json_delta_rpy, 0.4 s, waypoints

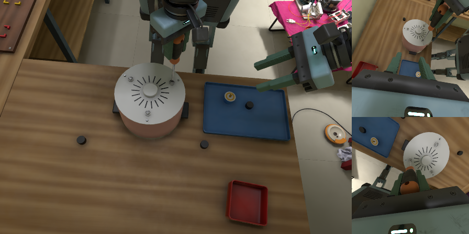R 345 -27 284, 0 0 -100, 68 -74 0, 32. L 425 165 323, 1 -71 -71, -100 -1 0, 46. Base. Camera 718 -31 730, -40 4 -92, -7 100 7

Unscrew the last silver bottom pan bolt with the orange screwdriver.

{"right": {"position": {"x": 0.6, "y": -0.3, "z": -2.9}, "rotation": {"roll": 0.1, "pitch": 0.2, "yaw": 52.0}, "grip": 0.00}, "left": {"position": {"x": 0.5, "y": -0.4, "z": 0.5}, "rotation": {"roll": 0.0, "pitch": 0.0, "yaw": -0.1}}, "base": {"forward": 0.0, "left": -0.2, "turn_left": 0.0}}
